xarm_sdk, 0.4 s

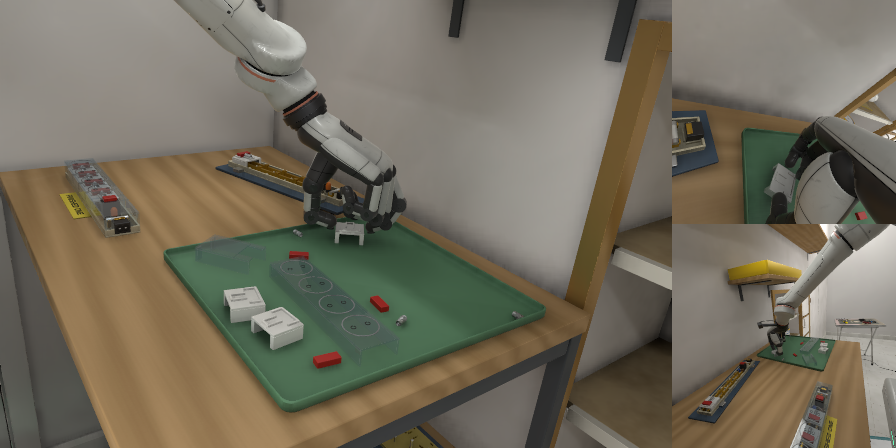R 676 -99 16, -1 0 -100, 82 -57 -1, 26, tips 24 33 154, 24 99 157, 9 62 106, -14 57 94, -30 56 85. Camera 207 -762 365, 51 77 -38, 85 -53 8
arm.set_servo_cartesian([676.0, -99.5, 15.9, -179.6, 0.4, 55.5])
arm.set_gripper_position(160)
arm.move_thumb(23.9, 33.5, 154.2)
arm.move_index(23.7, 99.2, 156.5)
arm.move_middle(9.1, 61.6, 105.7)
arm.move_ring(-13.7, 57.0, 94.1)
arm.move_little(-29.9, 55.6, 84.8)

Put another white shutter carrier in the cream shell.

arm.set_servo_cartesian([675.6, -99.9, 13.9, -179.7, 0.3, 55.4])
arm.set_gripper_position(161)
arm.move_thumb(23.9, 33.3, 154.2)
arm.move_index(23.8, 99.3, 155.8)
arm.move_middle(9.1, 61.6, 105.8)
arm.move_little(-30.4, 55.6, 84.1)
